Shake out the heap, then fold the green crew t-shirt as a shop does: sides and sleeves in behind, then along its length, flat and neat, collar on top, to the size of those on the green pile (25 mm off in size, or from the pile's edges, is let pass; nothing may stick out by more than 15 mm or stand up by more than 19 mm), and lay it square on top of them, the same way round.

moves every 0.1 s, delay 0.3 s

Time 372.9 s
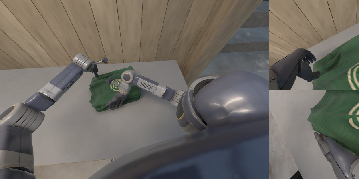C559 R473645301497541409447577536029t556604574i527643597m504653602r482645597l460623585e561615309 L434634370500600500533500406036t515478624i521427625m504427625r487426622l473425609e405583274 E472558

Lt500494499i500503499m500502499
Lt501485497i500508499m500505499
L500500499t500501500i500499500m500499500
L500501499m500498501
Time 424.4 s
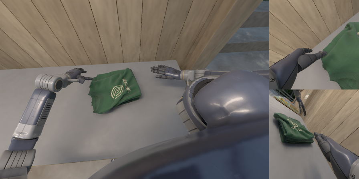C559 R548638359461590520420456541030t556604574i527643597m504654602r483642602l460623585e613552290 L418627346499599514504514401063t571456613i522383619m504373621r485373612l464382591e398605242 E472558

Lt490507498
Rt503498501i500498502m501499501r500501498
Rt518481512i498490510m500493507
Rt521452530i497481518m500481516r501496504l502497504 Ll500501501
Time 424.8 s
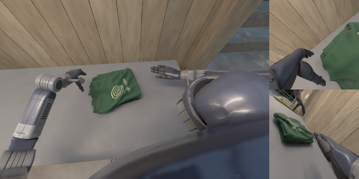C559 R548638359461590520420456541030t556604574i527643597m504654602r483642602l460623585e614552290 L418627346499599514504514401096t521510624i521394624m504393625r488392621l471395602e398605242 E472558

Rt499425544i496473521m500467520r503481513l505493508
Rt456412538i496474516m500466515r504474516l508487513 Ll501500500
Rt446431520i498481510m500476508r503477511l509486512 Ll500499500
Rt460459503i499492503m500486502r502488505l506490508
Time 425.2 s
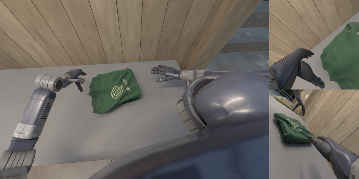C559 R548638359461590520420456541047t576573595i524630611m504640614r483637607l462621587e614552290 L418627346499599514504514401096t516512623i521394624m504394625r488393622l472396602e398605242 E472558

Rt483482497r501492502l503494504
Rt490493498
Rt493498499
R498498500t496509501i500487501m500492500r500491500l501494503 L500499499500499500500t499492501i500508501m500509500r500509500l501506503
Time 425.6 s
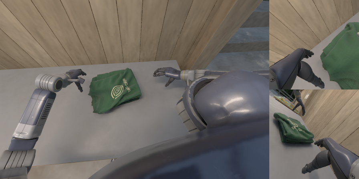C559 R548638359461590520420456541096t523492624i521605624m504608625r487611621l471606601e613552290 L418627346499599514504514401096t516512623i521394624m504394625r488393622l472396602e398605242 E472558

R495497502t498511501i500483501m500488500r500488500l501491505 L500499500t499489501i500512501m500512500r500512500l501509505
R491495506500498499500t499515501i500486501m500488500r500488500 L500500501500499501500t500487501i500513501m500512500r500511500
R488494509499497498500t500512500i500487500m500488500r500488500l500495502 L501501502499498501500t500488500i500512500m500512500r500511500l500506503
R484492512499497497500t500512500i500487500m500488500r500488500l500491503 L502501503498497501500t500489500i500512500m500512500r500512500l500509503
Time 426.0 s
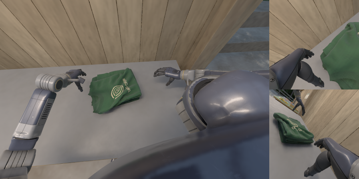C559 R548638360461590520420456541091t516493624i521597625m504601625r488601622l472601604e613552290 L418627347499599514505514401092t515507624i521400625m504399625r488399622l472399604e398605242 E472558

R481491513499496497500t500512500i500490500m500488500r500488500l500492502 L502501504499497502500t500489500i500511500m500512500r500511500l500511502
R479491514500495497500t500510500m500489500r500490500l500490501 L501502504499497502500t500489500i500512500m500512500r500512500l500511501
R479491514500496497500t500508500i500496500m500498500l500490500 L501503504498496502500t500490500i500512500m500512500r500512500l500512500
R479492513499496497500t500499500i500499500m500498500l500497500 L501503503498496502500t500491500i500512500m500512500r500512500l500512500
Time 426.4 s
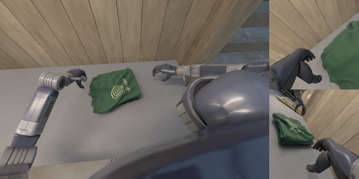C559 R542636364463592517417460538058t515509625i521579625m504585625r488585622l472591608e611549297 L419628348497599512508512401061t515492625i521416625m504415625r488414622l472410609e398604244 E472558

R478493512499496497500t500504499i500497499m500497499l500497500 L502504503499497502500t500491500i500506500m500505500r500505500l500511500
R478494512499495497500t501517497i500491499m500493499r500499500 L502504503499497502500t500492500i500504500m500505500r500505500l500505500
R478494511499495497500t500503500i500499500m500499500 L502505503498496502500t501493498i500506498m500503499r499504500l500503500
R478495510499496497500t500495501i500504501m500501501 L502505503498496502500t500498500i500502500m500503500
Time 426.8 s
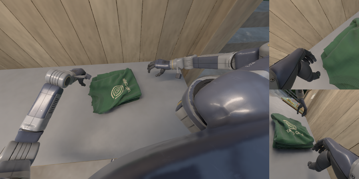C559 R533632371466593513413464533046t515516625i521575625m504579625r488578622l472582609e605545308 L419629350493599509513510401034t515480625i521431626m504430625r488429622l472426609e399603248 E472558

R477496510500496497500 L502505502499497502500t500493498i500504499m500502499
R477497510500496497500 L502505502499497502500t501483495i500508498m500504499l500501500
R477497509499495497500 L501506502498497502500t500501500i500498500m499500500
R477498508499495497500i500501500 L501506502498496502500t499507502
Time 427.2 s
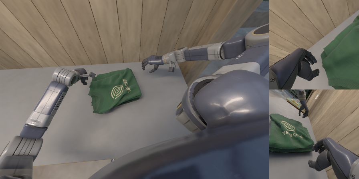C559 R523630376470595509409469527040t515520624i521574625m504576625r488577622l472579609e598541318 L420632352490599506518508402023t515473624i521435625m504434625r487433622l472430609e401602251 E472558

R476499508500495497500 L501506502499496502500t499510503m500498501
R476499508500494496500e478502517 L501506502499497502500i500498501
R476499507500494496500e479506516 L502506502498497502500
R475500506500494497500e479507515 L502507502498497502500
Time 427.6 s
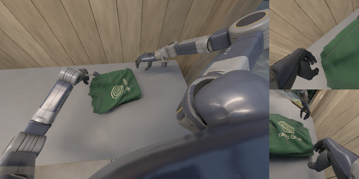C559 R513630381474596506406473521044t515518625i521576626m504577625r488577622l472579609e588539326 L421635353487599503524506403021t515470624i521435625m504434625r487433622l472431609e403602255 E472558

R475500506500494497500e476505515 L501509501498497502500
R475500506500494497500e475505514 L501510501498497502500
R474501505500494496500e476509513 L501510501498497501500
R475501504500494496500e477509511 L501510501498497501500
